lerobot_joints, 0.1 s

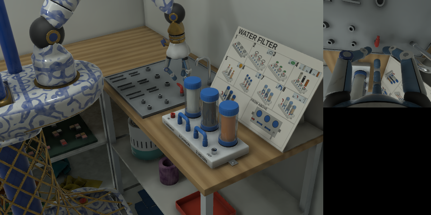R joints -9 39 -26 109 31 35 -17, 509 -88 96, 6 0 -100, 94 -34 6, 31, tips 0 -23 147, 20 11 147, -20 12 146. Torso joints 584. Base. Camera -135 -1278 782, 36 77 -52, 89 -45 -6
{"j1.pos": -9.3, "j2.pos": 39.4, "j3.pos": -26.3, "j4.pos": 109.3, "j5.pos": 31.0, "j6.pos": 34.8, "j7.pos": -16.9, "grip.pos": 22, "thumb_x.pos": 0.0, "thumb_y.pos": -23.2, "thumb_z.pos": 146.6, "index_x.pos": 20.3, "index_y.pos": 11.4, "index_z.pos": 146.6, "middle_x.pos": -20.3, "middle_y.pos": 11.6, "middle_z.pos": 146.5, "t1.pos": 584.0, "forward.pos": 0.0, "left.pos": 0.0, "turn_left.pos": 0.0}

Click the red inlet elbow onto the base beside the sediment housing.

{"j1.pos": -8.3, "j2.pos": 40.7, "j3.pos": -24.8, "j4.pos": 109.5, "j5.pos": 32.2, "j6.pos": 32.8, "j7.pos": -17.9, "grip.pos": 22, "thumb_x.pos": 0.0, "thumb_y.pos": -23.3, "thumb_z.pos": 146.6, "index_x.pos": 20.9, "index_y.pos": 11.5, "index_z.pos": 146.7, "middle_x.pos": -20.4, "middle_y.pos": 11.6, "middle_z.pos": 146.4, "t1.pos": 584.0, "forward.pos": 0.0, "left.pos": 0.0, "turn_left.pos": 0.0}
